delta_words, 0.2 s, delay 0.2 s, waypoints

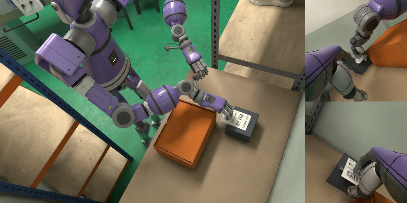R 104 975 450, 35 92 -19, 80 -40 -44, 36, tips 15 21 125, 21 73 125, 4 72 125, -13 73 122. L 7 941 658, 25 86 -45, -36 51 78, 66, tips 15 -6 125, 21 -87 126, 4 -87 125, -13 -88 121. Base. Camera 1063, -20 85 48, 97 23 0

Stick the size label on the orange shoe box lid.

R right 8 down 4 near 4 tipaway 0 close 1t500500500r500501500 L right 0 open 1t500500500i500500500m500502500r500500500 B501500500
